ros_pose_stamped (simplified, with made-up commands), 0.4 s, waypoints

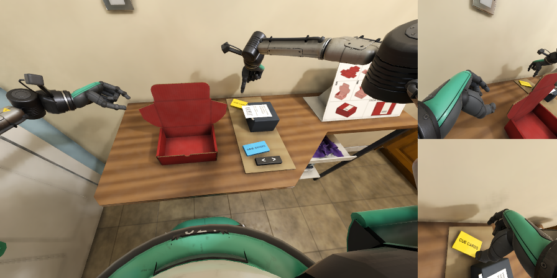R 679 -239 949, 0 0 -100, 84 -54 0, 50, tips 15 2 124, 15 91 126, 6 43 74, -10 40 66, -21 39 59. L 542 254 997, 0 -82 -58, -98 12 -17, 18, tips 15 -23 125, 15 -70 126, 6 -44 75, -10 -40 66, -22 -39 59. Base. Head -6 49. Camera 112 -8 1327, 58 -6 -81, -10 -100 1
right_pose: {position: {x: 0.6785, y: -0.2391, z: 0.9490}, orientation: {x: -0.877, y: -0.480, z: -0.002, w: 0.001}}
right_gripper: {position: 0.0497}
right_thumb: {thumb_x: 0.0149, thumb_y: 0.0024, thumb_z: 0.1245}
right_index: {index_x: 0.0153, index_y: 0.0910, index_z: 0.1255}
right_middle: {middle_x: 0.0064, middle_y: 0.0433, middle_z: 0.0743}
right_ring: {ring_x: -0.0097, ring_y: 0.0399, ring_z: 0.0663}
right_little: {little_x: -0.0215, little_y: 0.0392, little_z: 0.0592}
left_pose: {position: {x: 0.5419, y: 0.2540, z: 0.9967}, orientation: {x: 0.558, y: -0.691, z: 0.357, w: 0.289}}
left_gripper: {position: 0.0183}
left_thumb: {thumb_x: 0.0147, thumb_y: -0.0234, thumb_z: 0.1245}
left_index: {index_x: 0.0153, index_y: -0.0696, index_z: 0.1256}
left_middle: {middle_x: 0.0061, middle_y: -0.0439, middle_z: 0.0747}
left_ring: {ring_x: -0.0098, ring_y: -0.0401, ring_z: 0.0656}
left_little: {little_x: -0.0215, little_y: -0.0389, little_z: 0.0593}
base: {forward: 0.0000, left: 0.0000, turn_left: 0.000}
head: {pan: -0.098, tilt: 0.861}

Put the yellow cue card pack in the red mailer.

right_pose: {position: {x: 0.6744, y: -0.2307, z: 0.8836}, orientation: {x: -0.868, y: -0.496, z: -0.001, w: 0.001}}
right_gripper: {position: 0.0496}
right_index: {index_x: 0.0153, index_y: 0.0911, index_z: 0.1255}
right_middle: {middle_x: 0.0063, middle_y: 0.0432, middle_z: 0.0742}
right_ring: {ring_x: -0.0098, ring_y: 0.0402, ring_z: 0.0667}
right_little: {little_x: -0.0212, little_y: 0.0391, little_z: 0.0597}
left_pose: {position: {x: 0.5432, y: 0.2540, z: 0.9959}, orientation: {x: 0.558, y: -0.691, z: 0.356, w: 0.290}}
left_gripper: {position: 0.0181}
left_thumb: {thumb_x: 0.0146, thumb_y: -0.0236, thumb_z: 0.1245}
left_index: {index_x: 0.0153, index_y: -0.0704, index_z: 0.1257}
left_middle: {middle_x: 0.0061, middle_y: -0.0440, middle_z: 0.0747}
left_ring: {ring_x: -0.0098, ring_y: -0.0402, ring_z: 0.0661}
left_little: {little_x: -0.0213, little_y: -0.0389, little_z: 0.0594}
base: {forward: 0.0006, left: 0.0000, turn_left: 0.000}
